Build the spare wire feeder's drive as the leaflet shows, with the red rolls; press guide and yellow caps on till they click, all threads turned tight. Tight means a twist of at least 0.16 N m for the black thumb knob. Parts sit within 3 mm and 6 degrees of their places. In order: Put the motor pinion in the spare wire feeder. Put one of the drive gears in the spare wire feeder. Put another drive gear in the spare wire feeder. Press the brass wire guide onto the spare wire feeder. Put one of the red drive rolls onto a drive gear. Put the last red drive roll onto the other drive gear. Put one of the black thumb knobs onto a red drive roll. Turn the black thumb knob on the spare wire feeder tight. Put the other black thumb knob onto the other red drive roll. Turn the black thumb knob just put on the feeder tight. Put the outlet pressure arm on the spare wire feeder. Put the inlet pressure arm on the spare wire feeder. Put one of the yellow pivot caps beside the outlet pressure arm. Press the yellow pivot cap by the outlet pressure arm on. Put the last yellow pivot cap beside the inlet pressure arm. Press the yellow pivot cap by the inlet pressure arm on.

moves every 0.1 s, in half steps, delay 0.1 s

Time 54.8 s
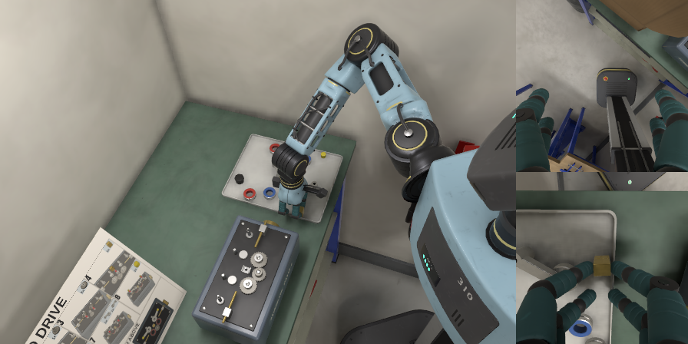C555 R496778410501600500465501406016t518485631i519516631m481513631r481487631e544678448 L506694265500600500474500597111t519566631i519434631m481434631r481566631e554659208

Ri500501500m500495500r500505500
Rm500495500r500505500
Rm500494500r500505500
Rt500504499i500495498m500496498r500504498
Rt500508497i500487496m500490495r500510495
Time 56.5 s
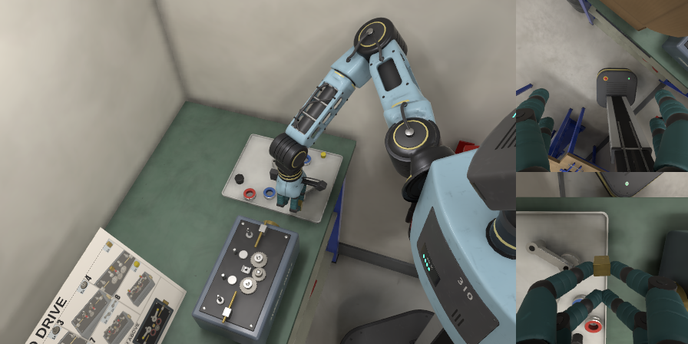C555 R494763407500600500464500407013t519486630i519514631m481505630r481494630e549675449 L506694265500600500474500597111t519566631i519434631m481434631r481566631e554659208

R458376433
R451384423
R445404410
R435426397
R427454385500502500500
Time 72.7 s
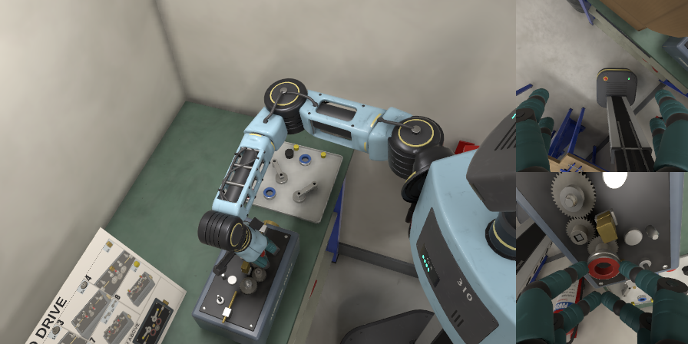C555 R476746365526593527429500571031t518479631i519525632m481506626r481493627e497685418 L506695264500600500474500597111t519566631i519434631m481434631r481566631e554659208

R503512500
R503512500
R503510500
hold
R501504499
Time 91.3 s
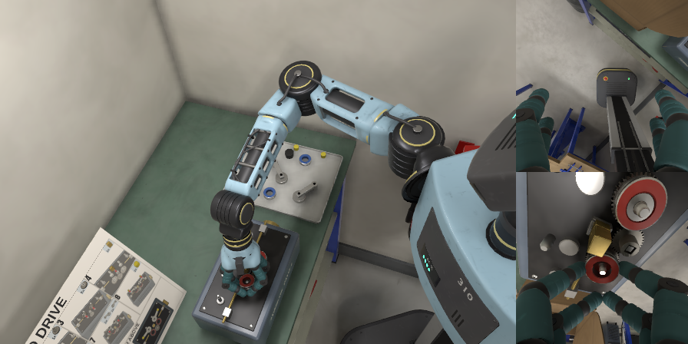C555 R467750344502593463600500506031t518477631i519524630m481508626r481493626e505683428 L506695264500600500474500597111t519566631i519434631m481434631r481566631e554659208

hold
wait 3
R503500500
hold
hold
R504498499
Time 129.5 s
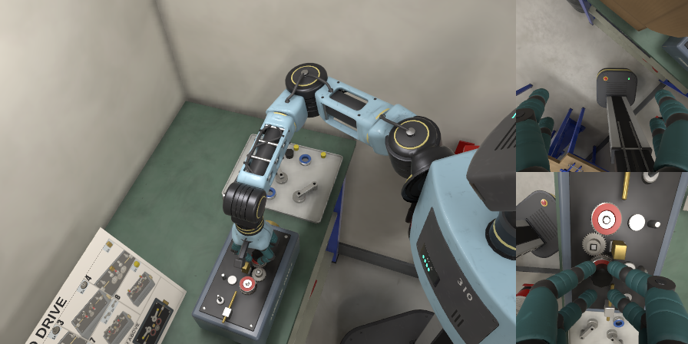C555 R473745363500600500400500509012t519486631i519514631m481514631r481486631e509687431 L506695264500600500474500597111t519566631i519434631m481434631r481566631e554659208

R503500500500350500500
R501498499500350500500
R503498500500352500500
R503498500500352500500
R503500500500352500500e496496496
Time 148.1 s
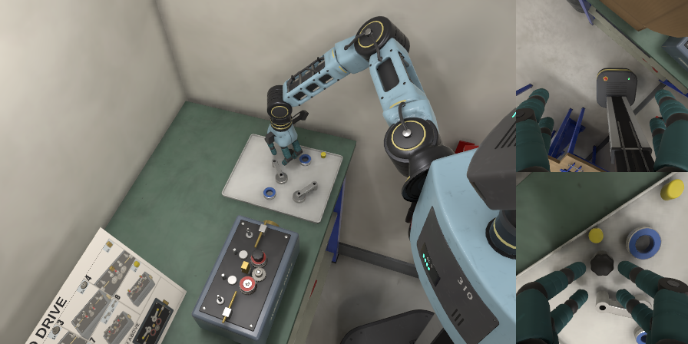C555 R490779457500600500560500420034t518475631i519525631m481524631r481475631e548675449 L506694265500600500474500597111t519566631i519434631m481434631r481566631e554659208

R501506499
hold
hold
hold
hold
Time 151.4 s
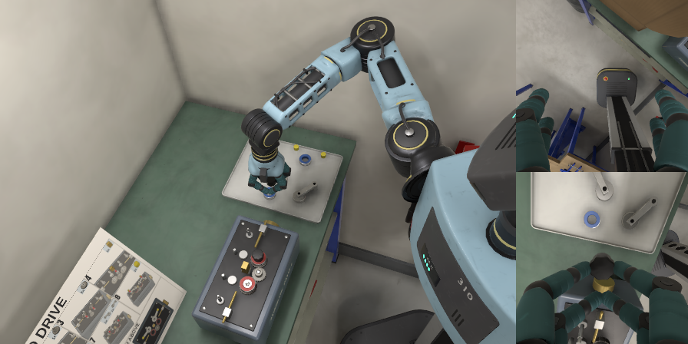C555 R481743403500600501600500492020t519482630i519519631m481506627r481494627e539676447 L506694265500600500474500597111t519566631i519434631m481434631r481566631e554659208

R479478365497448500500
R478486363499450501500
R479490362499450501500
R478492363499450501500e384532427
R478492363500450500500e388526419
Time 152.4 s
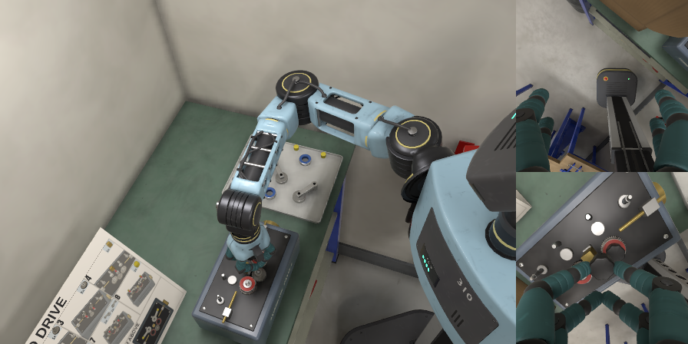C555 R471739351500600501582499557020t519482630i519519631m481506627r481494627e499688420 L506695264500600500474500597111t519566631i519434631m481434631r481566631e554659208

R495534453499480501500
R498530480
R502520496
hold
hold
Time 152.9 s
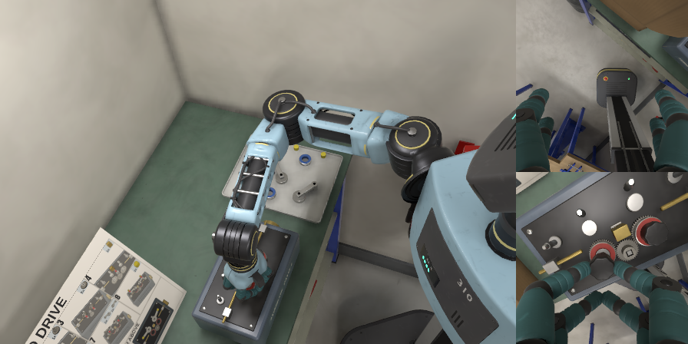C555 R470744343500600501575499566020t519482630i519519631m481506627r481494627e496690415 L506694264500600500474500597111t519566631i519434631m481434631r481566631e554659208

hold
hold
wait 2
R503498503
hold
hold
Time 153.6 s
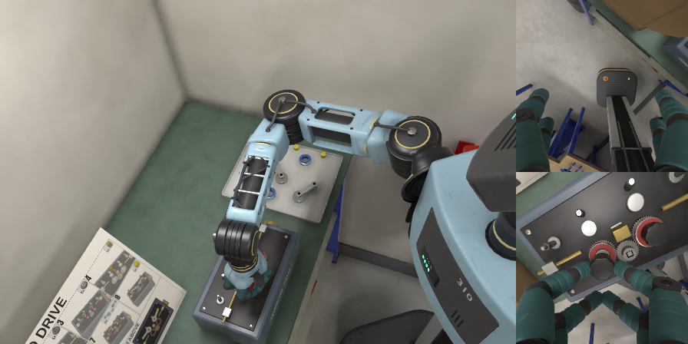C555 R470744343500600500575500566020t519482630i519519631m481506627r481494627e496690415 L506695264500600500474500597111t519566631i519434631m481434631r481566631e554659208

R501500501
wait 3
R503502500
R503506500
R503510500
R501514501
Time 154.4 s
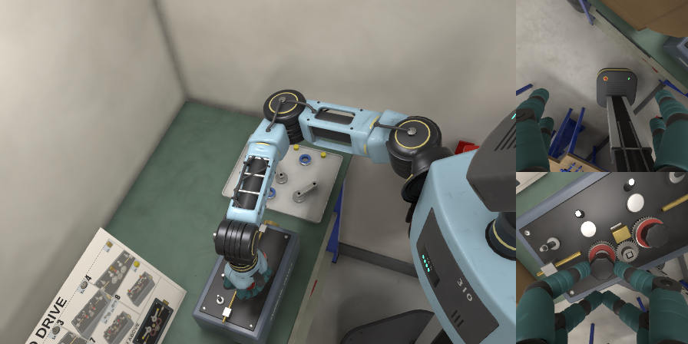C555 R470745343500600500575500566020t519482630i519519631m481506627r481494627e496691415 L506695264500600500474500597111t519566631i519434631m481434631r481566631e554659208

R501514501
R503514500
R503514500
R503512500
hold
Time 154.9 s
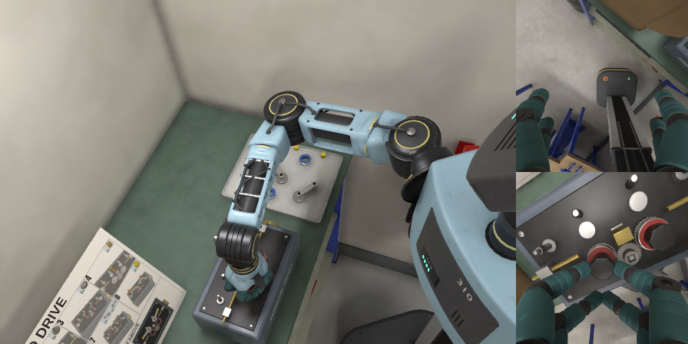C555 R470748344500600500575500566020t519482630i519519631m481506627r481494627e497692415 L506694264500600500474500597111t519566631i519434631m481434631r481566631e554659208

hold
R503498500
hold
hold
hold
hold
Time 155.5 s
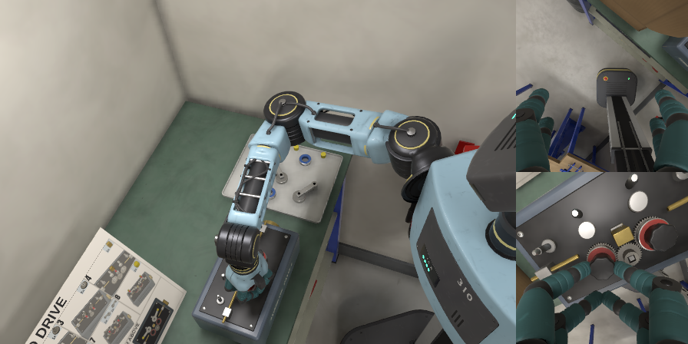C555 R470748344500600500575500566020t519482630i519519631m481506627r481494627e497692415 L506695264500600500474500597111t519566631i519434631m481434631r481566631e554659208

hold
R499500499500518500500
R496500496500540500500
R492500494500568500500
R488500492500590500500
R485500495500604500500i501481492
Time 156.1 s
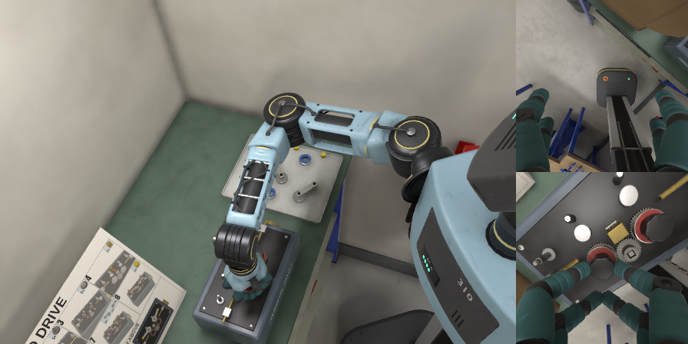C555 R469748343500600500591500542020t519482630i519519631m481506627r481494627e496692414 L506694264500600500474500597111t519566631i519434631m481434631r481566631e554659208

R483500496500610500500
R482500501500612500500
R481500503500612500500
R483500505500614500500e497502494
R483500508500610500500
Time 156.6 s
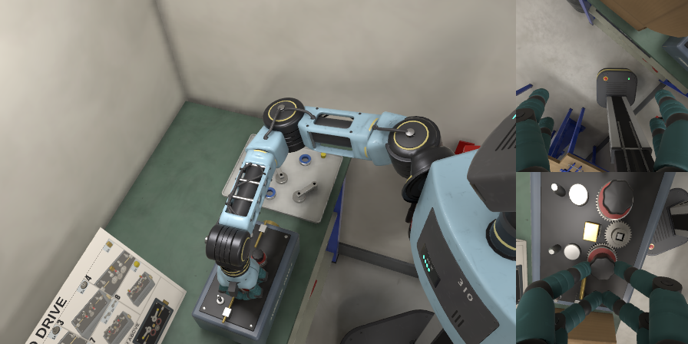C555 R466748343501600500595499469020t519482630i519519631m481506627r481494627e496694413 L506694264500600500474500597111t519566631i519434631m481434631r481566631e554659208

R487500509500594500500
R491500508500574500500
R494500505500546500500
hold
hold
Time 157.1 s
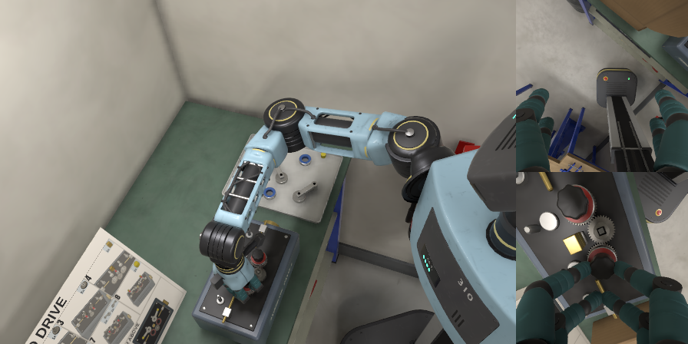C555 R464748344501600500570499428020t519482630i519519631m481506627r481494627e496694413 L506694264500600500474500597111t519566631i519434631m481434631r481566631e554659208

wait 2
Rt500508498i501485495m500496498r500504498
Rt500503499i500495498m500499499r500501499
Rt500499500i500501500m500501500r500499500
Rt500497500i500503500m500503500r500497500
Rt500495500i500504500m500505500r500495500
hold
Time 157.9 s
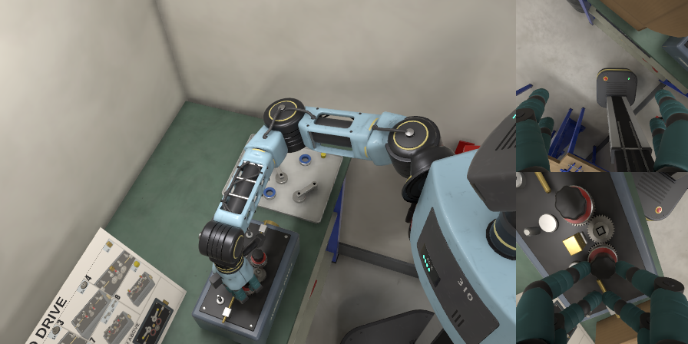C555 R463748344501600500569499428026t519480630i519522631m481508627r481492627e496694413 L506695264500600500474500597111t519566631i519434631m481434631r481566631e554659208

Rt500499500
Ri500499500m500508502r500492502
Rt500500501i500499500m500510503r500490503
R503496500m500509503r500491503
R503494500t500499500m500506502r500494502
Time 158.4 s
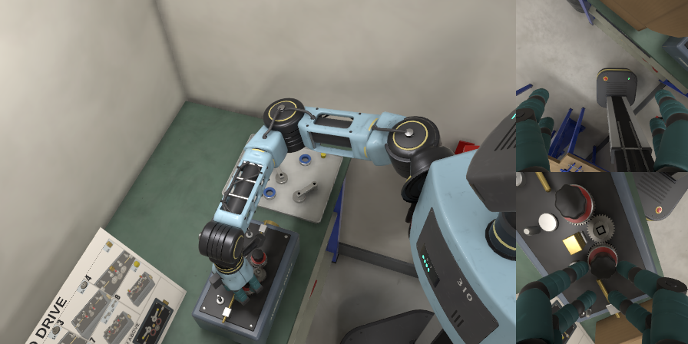C555 R463748344501600500569499428030t519478631i519523631m481518629r481482629e496694413 L506694264500600500474500597111t519566631i519434631m481434631r481566631e554659208

R504486502t500499500m500504501r500496501
R506480503500500503500
R511480509
R516484512
R521490516
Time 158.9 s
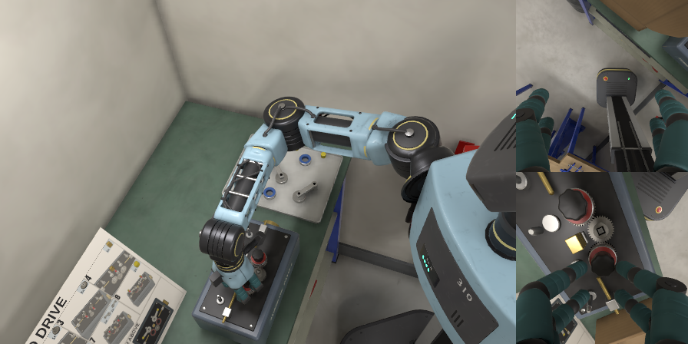C555 R464745345500600500569500428030t519477631i519523631m481523631r481477631e497693414 L506695264500600500474500597111t519566631i519434631m481434631r481566631e554659208

R522496518
R518498514
R511500509
hold
hold
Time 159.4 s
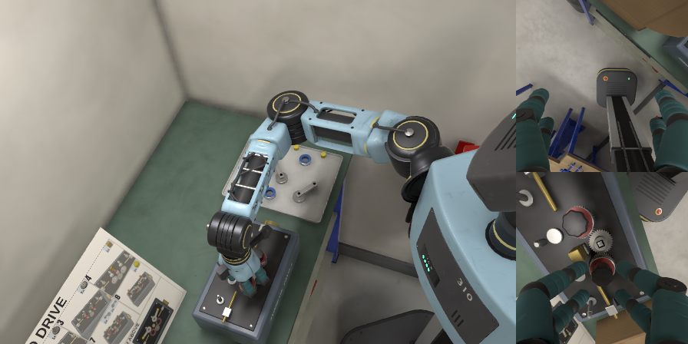C555 R467745347500600500569500428030t519477631i519523631m481523631r481477631e498693417 L506694264500600500474500597111t519566631i519434631m481434631r481566631e554659208

hold
Rt500505500i500495500m500496500r500504500
hold
Rt500505500i500495500r500504500
Rt500505500i500495500m500496500r500504500
Rt500505500i500495500m500496500r500504500
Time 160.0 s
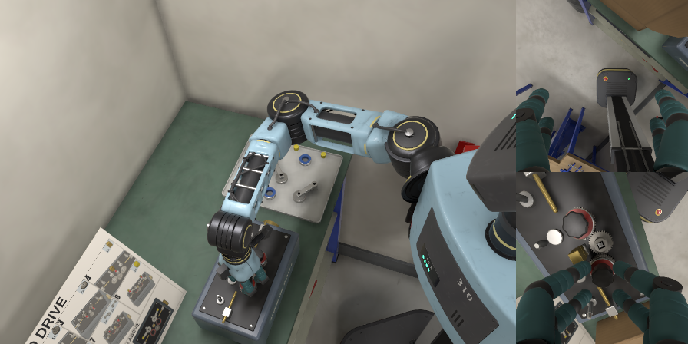C555 R467745347500600500569500428021t519481631i519519631m481520631r481480631e498693417 L506695264500600500474500597111t519566631i519434631m481434631r481566631e554659208

Rr500504500
Ri500499500m500499500r500501500
Rt500505498i500494498m500494498r500506498
R503498500500492500500t500499500i500499500m500498500r500502500
R503498500500478500500t500499501m500499501
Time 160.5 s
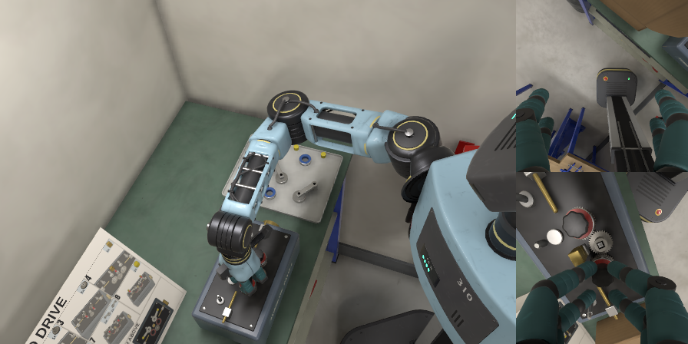C555 R467745347500600500570500428008t519488630i519512630m481513630r481487630e498693417 L506695264500600500474500597111t519566631i519434631m481434631r481566631e554659208

R503498500500448500500t500498501i500502501r500499501
R501498501501412501500
R501498501500380503500
R501498501499362501500e497488500
R503500500500356500500
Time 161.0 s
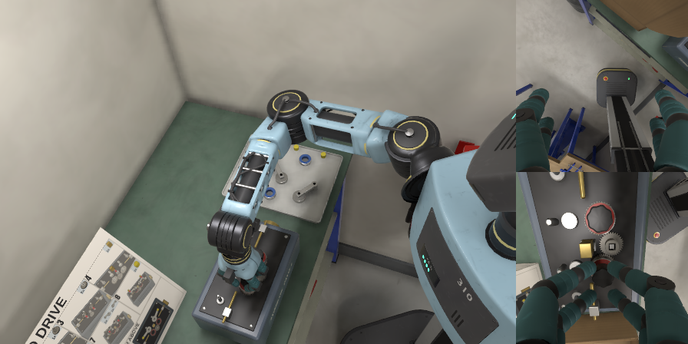C555 R467745347500600500597500478011t519486631i519514631m481514631r481486631e498692417 L506695264500600500474500597111t519566631i519434631m481434631r481566631e554659208

R503500500500354500500
R503500500501354501500
R503498500500354500500
R503502500501368501500
R503508500500396500500
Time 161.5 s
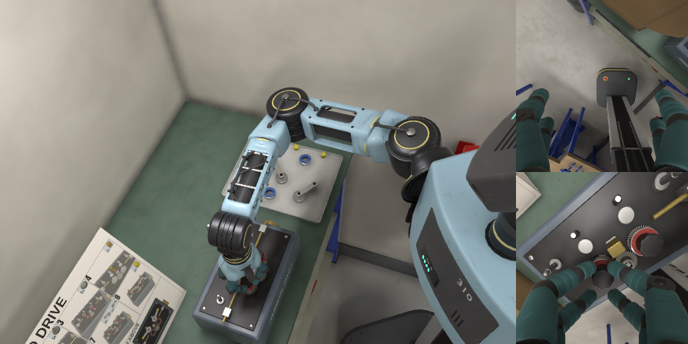C555 R467745347500600500573500568011t519486631i519514631m481514631r481486631e498691417 L506695264500600500474500597111t519566631i519434631m481434631r481566631e554659208

R503514500500430500500
R504516502
R503512503
hold
R501502501
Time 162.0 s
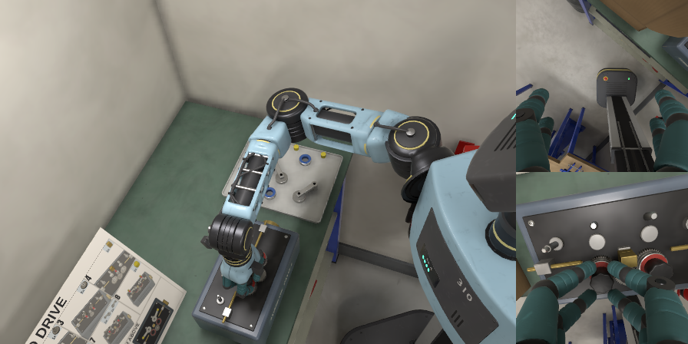C555 R467747347500600500549500587011t519486631i519514631m481514631r481486631e498692418 L506695264500600500474500597111t519566631i519434631m481434631r481566631e554659208

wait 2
Rt500505500i500495500m500495500r500504500
hold
R503500500t500505500i500495500m500495500r500504500
Rt500506500i500495500m500494500r500504500
Ri500495500m500494500r500505500
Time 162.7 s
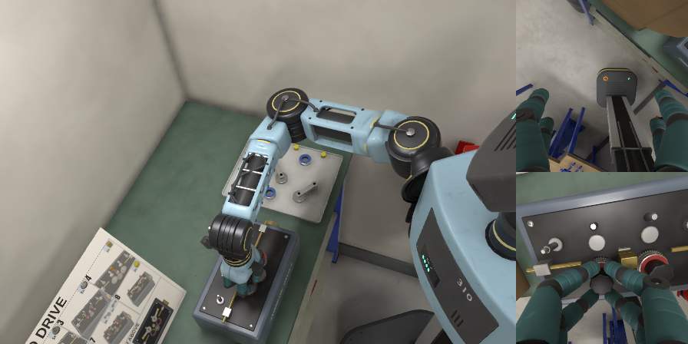C555 R467748347500600500549500587001t519492631i519509631m481510631r481489631e498692418 L506695264500600500474500597111t519566631i519434631m481434631r481566631e554659208

Rm500499500r500502500
R503498500500522500500t500505498i500494497m500493497r500506498
R501500501500564500500t500508496i500489495m500488495r500510496e499498499
R501500501500606500500i500489495
R501500501499632501500t500508496i500489495m500490495r500510496
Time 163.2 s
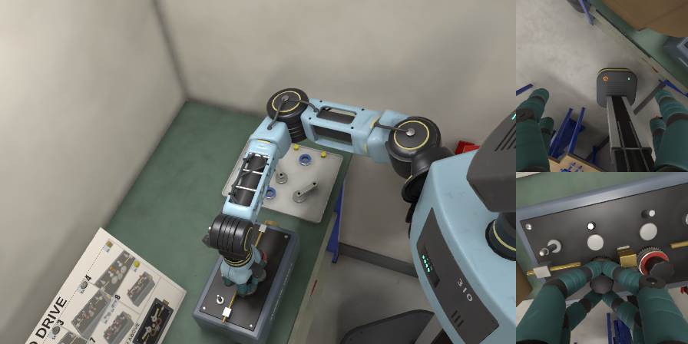C555 R467748347500600500563500577000t519495631i519506631m481506631r481493631e498692418 L506695264500600500474500597111t519566631i519434631m481434631r481566631e554659208

R501498501500642500500t500508496i500488494m500489494r500511495
R500498500500644500500t500509496i500486494m500487494r500512495
R500498500500646500500i500486493r500512494
R501500501500646500500e499504496
R503500500500646500500m500487493
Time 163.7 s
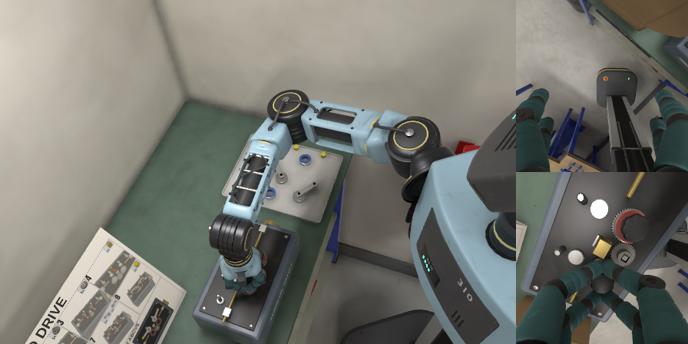C555 R467748347500600500600500503000t519495631i519506631m481506631r481494631e498693417 L506695264500600500474500597111t519566631i519434631m481434631r481566631e554659208

R503500500500646500500
R503500500500646500500
R501498501500646500500
R501498501500646500500
R501498501500646500500
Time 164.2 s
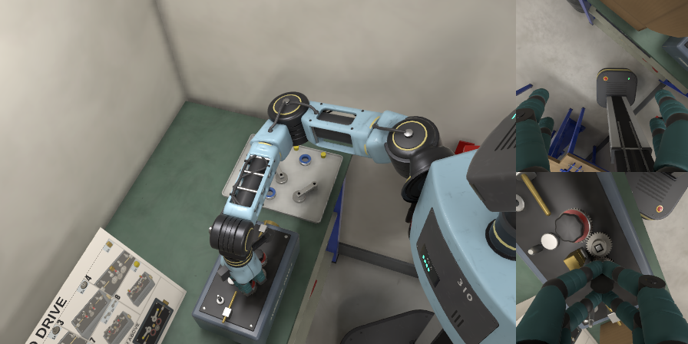C555 R467748347500600500550500413000t519495631i519506631m481506631r481494630e499695417 L506695264500600500474500597111t519566631i519434631m481434631r481566631e554659208

R503500500499646501500e500506497
R501500499499646501500
R501498499499646501500
R500498500499646499500
R501498501499646499500
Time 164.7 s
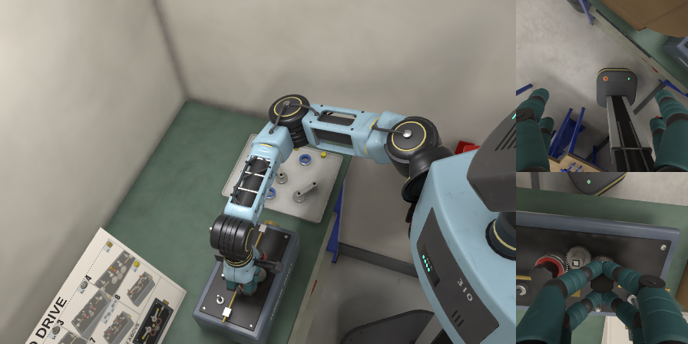C555 R467748347499600500455500411000t519495631i519506631m481505631r481494630e499697417 L506694264500600500474500597111t519566631i519434631m481434631r481566631e554659208

R501500501500646500500
R503500500500646500500e501508499
R503500500499646501500
R503498500499646501500
R503498500499646501500
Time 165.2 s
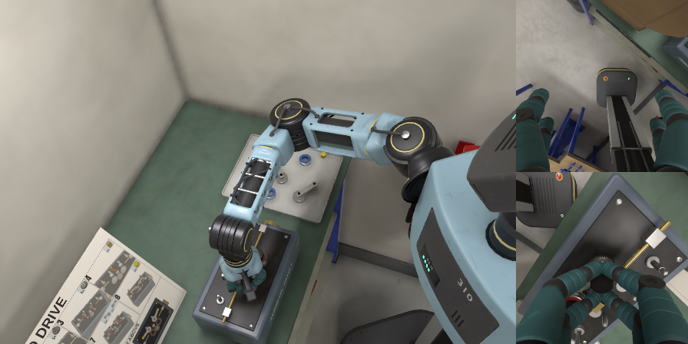C555 R467748347500600500401500488000t519495631i519506631m481505631r481494630e500699417 L506695264500600500474500597111t519566631i519434631m481434631r481566631e554659208

R503500500500646500500
R503500500500646500500
R501500499500646500500e500510494
R501498499500646500500
R501500499500646500500
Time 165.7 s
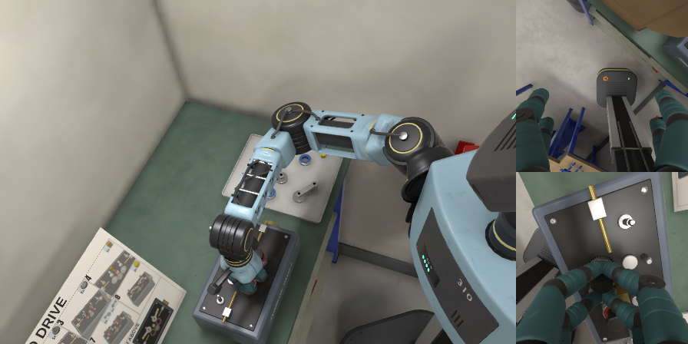C555 R467748347500600500435500576000t519495631i519506631m481505631r481494630e500701416 L506694264500600500474500597111t519566631i519434631m481434631r481566631e554659208

R501500499500646500500
R501500499500622500500
R503498500500582500500
hold
hold
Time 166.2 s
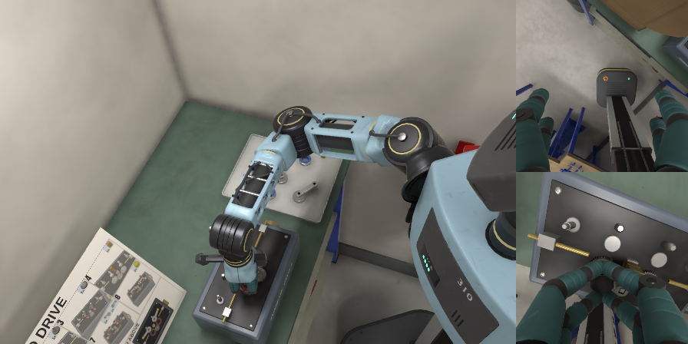C555 R467748347500600500507500600000t519495631i519506631m481506631r481494630e501704415 L506694264500600500474500597111t519566631i519434631m481434631r481566631e554659208

Rt499507497i500490496m500491496r500507497
hold
hold
R501492499t500506497i500491496m500492496r500506497
R501486499500496500500t500500499i500498498m500498499r500501499
R501480499500484500500t500494500i500505499m500506500r500494500
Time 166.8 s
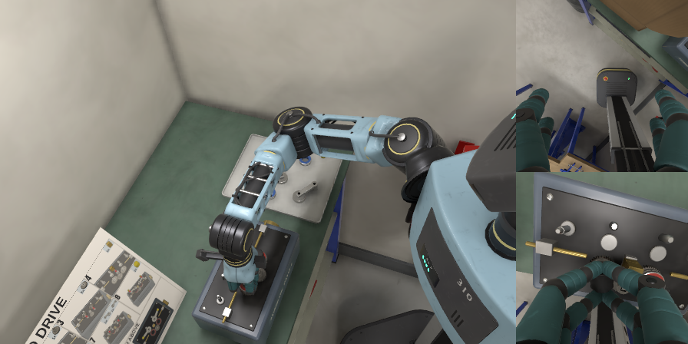C555 R467747347500600500514500599000t519494631i519507631m481506631r481493631e501704415 L506695264500600500474500597111t519566631i519434631m481434631r481566631e554659208

R503480500500464500500t500492500i500507500m500508500r500493500
R501486501500428500500m500508500
R501492501500394500500m500505500
R501496501500370500500i500502500m500502500e496482504
R503498500500358500500
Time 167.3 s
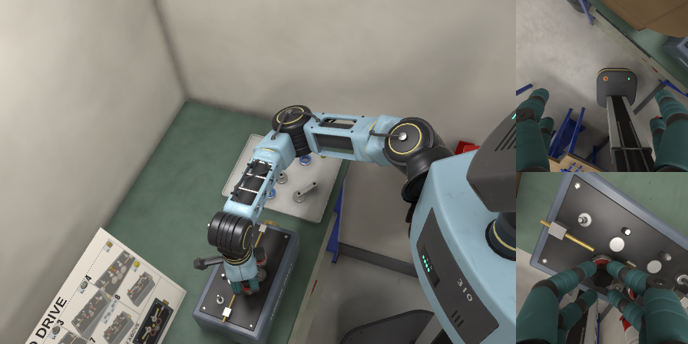C555 R467745347500600500466500594011t519486631i519513631m481514631r481487631e500702415 L506695264500600500474500597111t519566631i519434631m481434631r481566631e554659208

R503500500499354501500
R501498501499352501500
R501498501500352500500
R503498500500352500500
R503500500501352501500e494484500
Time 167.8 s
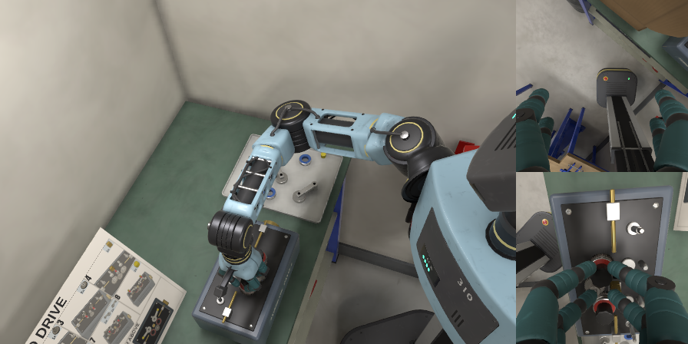C555 R467745347500600500403500523011t519486631i519514631m481514631r481486631e500699416 L506695264500600500474500597111t519566631i519434631m481434631r481566631e554659208

R503500500500352500500
R503500500500352500500
R501498501500352500500
R501498501500352500500
R501498501500352500500
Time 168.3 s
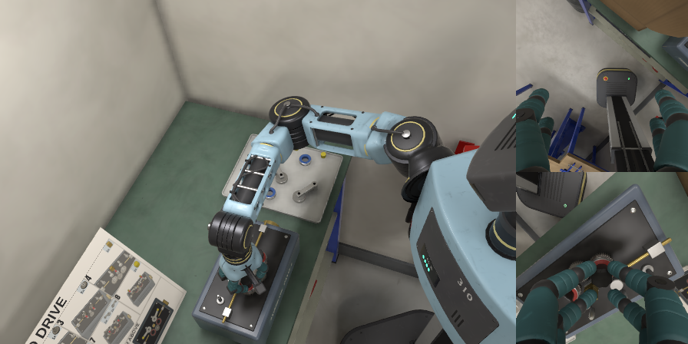C555 R467745347500600500422500438011t519486631i519514631m481514631r481486631e499697417 L506695264500600500474500597111t519566631i519434631m481434631r481566631e554659208

R503498500500352500500
R503500500501352501500
R503500500501352501500e496484501
R501498499501352501500
R501498499500352500500
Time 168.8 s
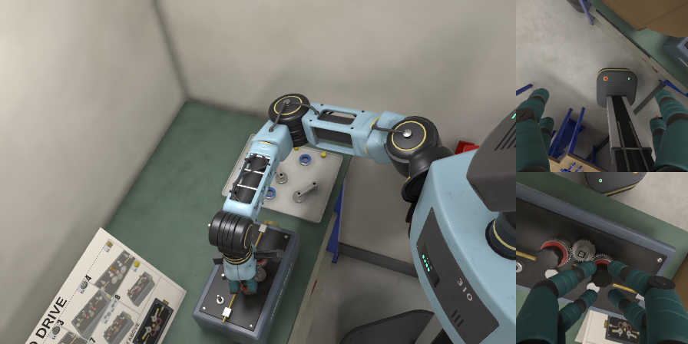C555 R467745347499600500520500402011t519486631i519514631m481514631r481486631e499694417 L506695264500600500474500597111t519566631i519434631m481434631r481566631e554659208

R503498500500352500500
R503498500500352500500
R501498501501352501500
R501498501501352501500
R501500501501352501500
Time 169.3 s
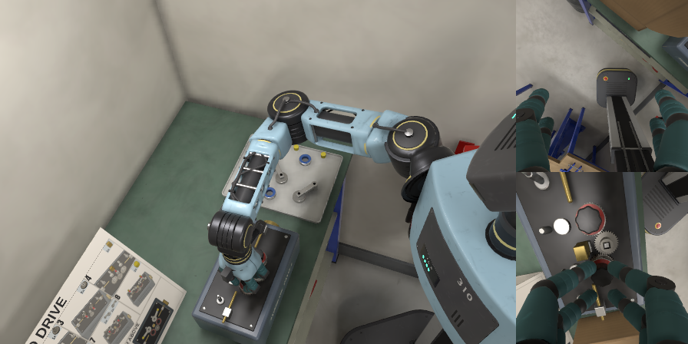C555 R467745347500600500593500464011t519486631i519514631m481514631r481486631e498693417 L506695264500600500474500597111t519566631i519434631m481434631r481566631e554659208

R503500500500352500500
R503500500500352500500e496488498
R503498500500352500500
R503500500501358501500
R503506500501382501500
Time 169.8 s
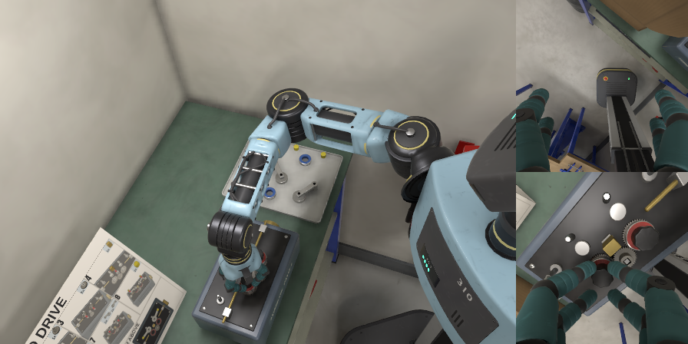C555 R467745347500600500581500558011t519486631i519514631m481514631r481486631e498691417 L506695264500600500474500597111t519566631i519434631m481434631r481566631e554659208

R501512501500412500500
R501516501500448500500
R501516501
hold
R503506500
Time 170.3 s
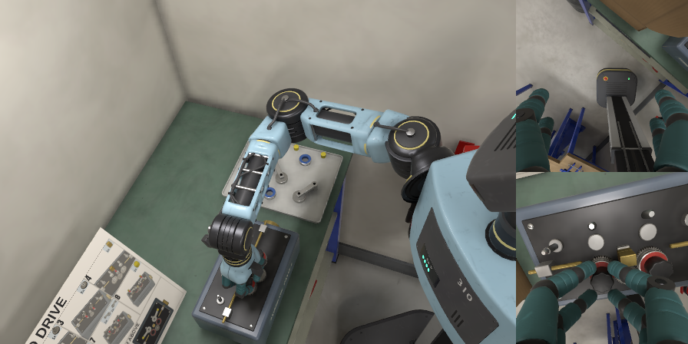C555 R467748347500600500552500585011t519486631i519514631m481514631r481486631e498692417 L506695264500600500474500597111t519566631i519434631m481434631r481566631e554659208

hold
hold
hold
Rt500505500i500495500m500495500r500504500
hold
Rt500505500i500495500m500495500r500504500
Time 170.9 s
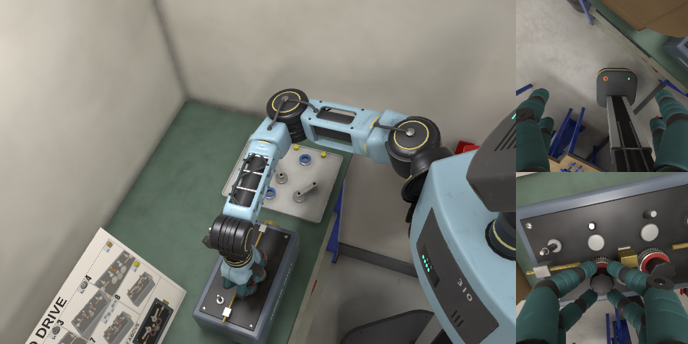C555 R467748347500600500552500585005t519490631i519511631m481511631r481489631e498692417 L506695264500600500474500597111t519566631i519434631m481434631r481566631e554659208

Rt500505500i500495500m500495500r500504500
Rt500505500i500495500m500495500r500504500
Rm500495500r500504500
Rt500502499i500498499m500498499
Rt500505498i500493497m500493497r500506498
Rt500509496i500487494m500489494r500510495
